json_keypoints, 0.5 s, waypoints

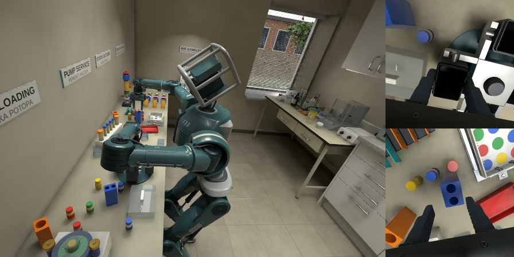R 431 -641 140, 1 0 -100, -98 20 -1, 53. L 356 27 121, 0 1 -100, 3 -100 -1, 46. Base. Camera 218 766 762, -16 -87 -48, -98 10 14
{"right": {"points": [430.0, -641.2, 259.7, 466.7, -648.1, 140.0, 395.5, -633.7, 139.4]}, "left": {"points": [356.3, 24.9, 241.0, 357.3, -6.3, 120.6, 355.6, 59.3, 121.5]}, "base": [0.0, 0.0, 0.000]}

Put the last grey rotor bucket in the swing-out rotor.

{"right": {"points": [429.8, -641.2, 259.8, 466.5, -648.1, 140.2, 395.3, -633.7, 139.5]}, "left": {"points": [356.2, 25.0, 225.5, 357.3, -3.7, 105.1, 355.7, 56.9, 105.9]}, "base": [-0.3, -0.1, 0.000]}
